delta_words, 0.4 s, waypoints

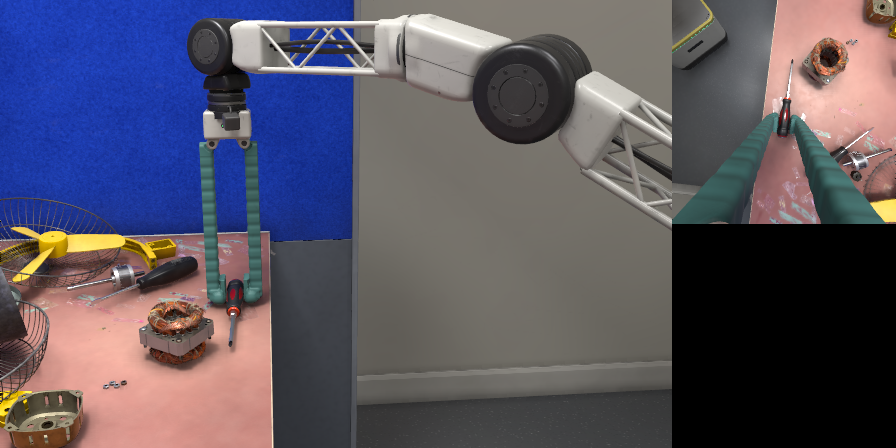R -176 586 1208, 1 99 -14, -100 0 -9, 28. Camera 1363, 0 36 93, 100 0 0

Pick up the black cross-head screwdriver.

R right 6 up 27 near 1 cw 2 tipright 1 close 27
